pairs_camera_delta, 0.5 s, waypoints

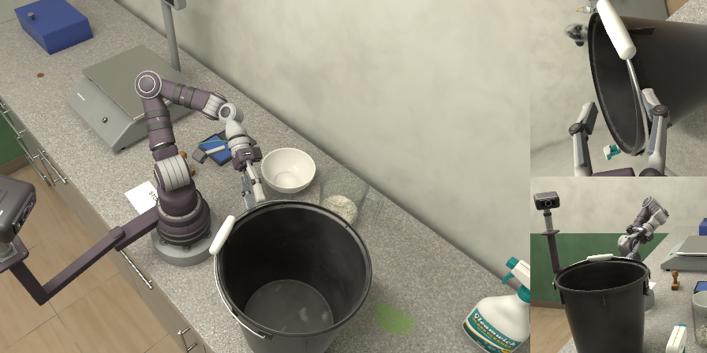R -20 47 881, 26 92 -28, -30 35 89, 52. Camera 1891, 1 -66 -75

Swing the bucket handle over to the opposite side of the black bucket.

position x=-5 y=+19 z=+22 rotation rx=+2.2 ry=+6.8 rz=+1.3 grip=-1
